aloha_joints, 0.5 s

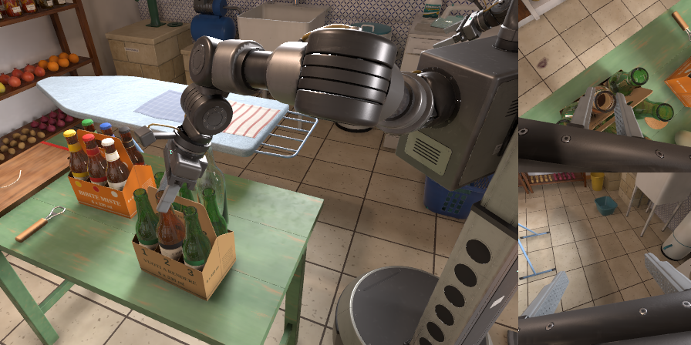R joints -12 107 30 139 -47 -14 -65, 492 -368 1085, 79 23 -57, 44 -86 25, 110. L joints 47 131 -57 116 -69 -6 -13, 159 763 1014, 9 50 -86, 98 -17 0, 28. Torso joints 650. Base. Camera -391 821 1460, 72 -35 -59, -45 -89 -2
[0.819, 2.293, -0.989, 2.027, -1.203, -0.110, -0.230, 0.26, -0.215, 1.859, 0.526, 2.423, -0.825, -0.250, -1.142, 1.00, 0.650, 0.000, 0.000, 0.000]

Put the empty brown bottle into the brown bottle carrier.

[0.835, 2.272, -1.042, 2.036, -1.180, -0.145, -0.224, 0.00, -0.216, 1.860, 0.526, 2.424, -0.825, -0.252, -1.141, 1.00, 0.650, 0.000, 0.000, 0.000]
